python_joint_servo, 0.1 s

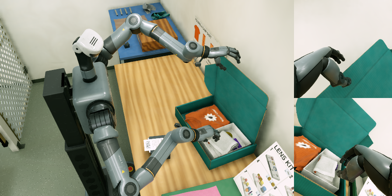R joints 4 59 -27 122 7 -44 55, 583 -244 173, 41 6 -91, 90 12 41, 24, tips 17 26 123, 25 67 125, 6 67 124, -14 67 121. L joints 116 47 -114 88 21 -31 114, 757 -33 460, 62 -20 -76, -73 22 -65, 61, tips 17 -10 123, 27 -86 125, 6 -87 125, -16 -86 121. Torso joints 695. Base. Camera 150 -935 1214, 12 71 -69, 97 -23 -6
right.servo_j([0.076, 1.027, -0.468, 2.135, 0.120, -0.770, 0.960])
right.gripper.move(0.024)
right.move_thumb(0.017, 0.026, 0.123)
right.move_index(0.025, 0.067, 0.125)
right.move_middle(0.006, 0.067, 0.124)
right.move_ring(-0.014, 0.067, 0.121)
left.servo_j([2.020, 0.817, -1.995, 1.539, 0.358, -0.546, 1.987])
left.gripper.move(0.061)
left.move_thumb(0.017, -0.010, 0.123)
left.move_index(0.027, -0.086, 0.125)
left.move_middle(0.006, -0.087, 0.125)
left.move_ring(-0.016, -0.086, 0.121)
torso.move(0.695)
base.move(0.000, 0.000, 0.000)

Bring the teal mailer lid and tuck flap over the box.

right.servo_j([0.089, 1.107, -0.486, 2.142, 0.280, -0.819, 0.924])
right.gripper.move(0.025)
right.move_ring(-0.014, 0.068, 0.121)
left.servo_j([2.173, 0.803, -2.096, 1.612, 0.625, -0.637, 1.912])
left.gripper.move(0.053)
left.move_thumb(0.017, -0.013, 0.123)
left.move_index(0.027, -0.081, 0.125)
left.move_middle(0.006, -0.082, 0.124)
left.move_ring(-0.016, -0.080, 0.121)
